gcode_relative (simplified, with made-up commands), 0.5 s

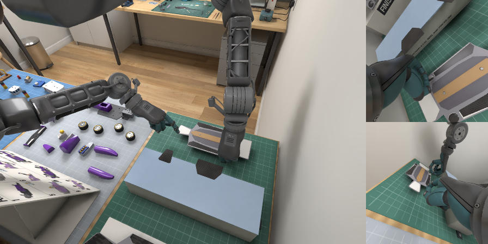R 200 -56 900, 19 -1 -98, 98 -7 19, 0, tips 33 78 95, 29 110 121, 6 40 64, -10 38 58. L 459 -54 891, 16 39 -91, 0 92 40, 0, tips 17 -40 106, 19 -52 108, 6 -43 71, -10 -40 63. Base. Camera 468 -461 1470, -27 62 -74, 92 38 -2

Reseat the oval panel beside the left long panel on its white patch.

T2 G91 G1 X4.8 Y-0.5 Z0.8 A17.2 B-6.9 C-2.6 S0.0
